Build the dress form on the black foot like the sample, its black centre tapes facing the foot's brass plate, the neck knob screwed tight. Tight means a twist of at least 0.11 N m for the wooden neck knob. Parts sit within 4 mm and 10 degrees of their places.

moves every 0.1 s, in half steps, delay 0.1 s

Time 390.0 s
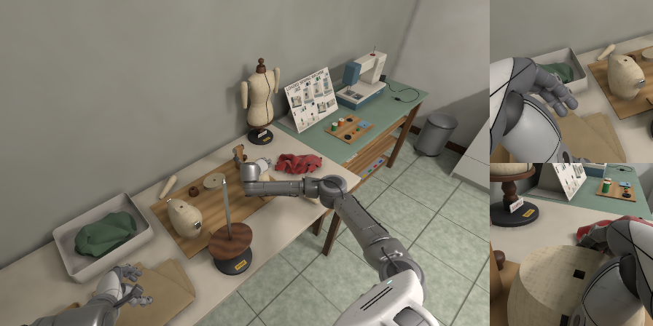C543 R502746497474586543577491563104t508484629i525623627m506626627r489628622e576703422 L427676324532591528566500425060t512487634i525411635m507411636r489456571e430660209

Rt500496497m500500501r500498501
Rt500503501i500497502m500495503r500495504
Rt501507504i500494505m500492506r500492506
Rt501509505i500491506m500490506r500490506
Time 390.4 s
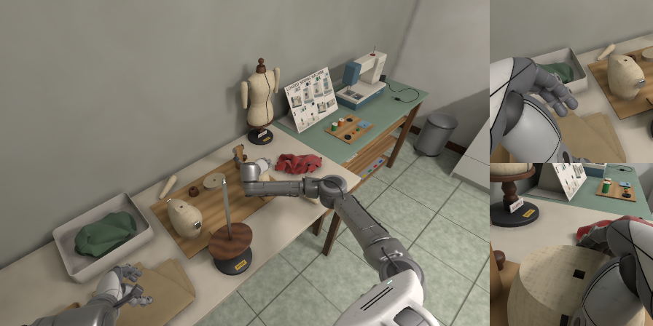C543 R502746497474586543577491563104t508480627i525624627m506623629r489624625e577703422 L427676324532591528566500425060t512487634i525411635m507411636r489456571e430660209

Rt501508504i500489506m500489505r500489505
Rt500503501i500493504m500494503r500495503
Rt499489495i500499500m500496501r500496502
Rt498503500i500491502m500498500r500497501
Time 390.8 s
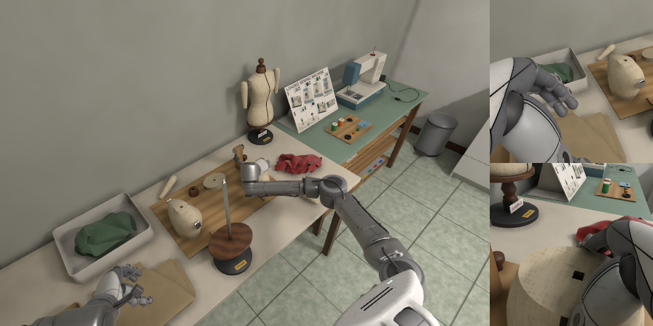C543 R502745497474586543577491563104t508485631i525617633m506613635r489614631e577703422 L427676324532591528566500425060t512487634i525411635m507411636r489456571e430660209

Rt498522505i499482504m500493500r500497500
Rt499539506i499476504m500488500
Rt498534505i499481503
Rt500541502i499475501m500481500r500497500
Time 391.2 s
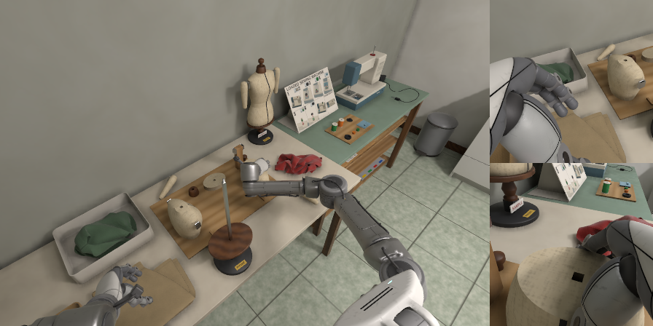C543 R502745497474586543577491563104t508487631i525607635m507610635r489611631e577702422 L427676324532591528566500425060t512487634i525411635m507411636r489456571e430660209

Rt500535503i499479502m500483501r500494500
Rt500530503i499483502m499485501r500491501
Rt499523503i499486502m499487501r500496501
Rt499515502i499490502m499489501
Rt499510501i499492501m500491500r500498501
Rt501508501i499493501r500493500
Rm500491501r500491500
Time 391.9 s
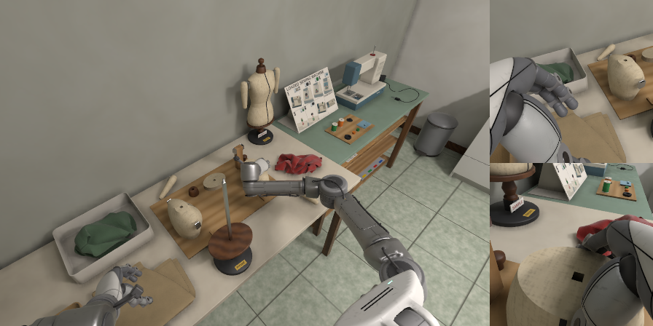C543 R502745497474586543577492563104t508487632i525607635m507611635r489610631e577702422 L427676324532591528566500425060t512487634i525411635m507411636r489456571e430660209

hold
hold
Rr500493501
Ri500493502
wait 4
R501476498
R501450498e497474501
R502422496e498460504
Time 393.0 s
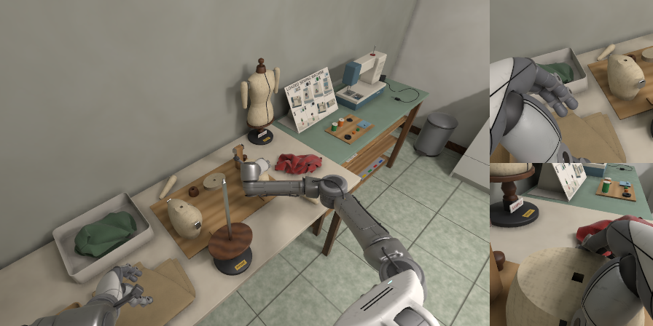C543 R502745497474587543577492563104t508486631i525607635m507610635r488608631e577702423 L427676324532591528566500425060t512487634i525411635m507411636r489456571e430660209

R504412493500496500500e504456505
R502406480500488500500e519454506
R498406467500480500500e527456508
R494408453500472500500e538454509
